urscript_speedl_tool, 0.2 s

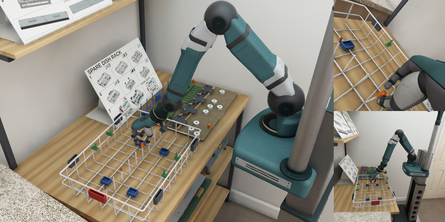R -98 896 1032, -1 100 2, -97 -2 24, 8, tips 16 31 125, 16 64 125, 6 43 73. Base. Camera 998, 0 58 81, 100 0 0

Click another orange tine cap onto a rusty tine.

speedl(in_tool([0.003, -0.001, -0.036, -0.13, 0.01, 0.01]), a=5)
rq_move(236)
set_thumb([0.000, 0.000, 0.000])
set_index([0.000, 0.000, 0.000])
set_middle([0.000, 0.000, 0.000])
set_base([0.000, 0.000, 0.00])
